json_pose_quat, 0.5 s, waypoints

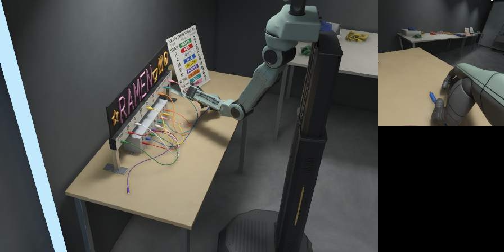R 407 -461 879, 12 -47 -87, -95 -30 3, 16, tips 22 31 129, 23 81 130, 8 52 90, -13 48 79. Base. Camera 230 1709 2305, 11 -80 -59, -99 -14 0
{"arm": {"position": [0.407, -0.461, 0.879], "rotation": [0.161, 0.784, -0.568, 0.194], "gripper": 0.016, "thumb": [0.022, 0.031, 0.129], "index": [0.023, 0.081, 0.130], "middle": [0.008, 0.052, 0.090], "ring": [-0.013, 0.048, 0.079]}, "base": [0.000, 0.000, 0.000]}

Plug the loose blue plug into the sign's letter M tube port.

{"arm": {"position": [0.416, -0.481, 0.855], "gripper": 0.017, "index": [0.023, 0.082, 0.131]}}
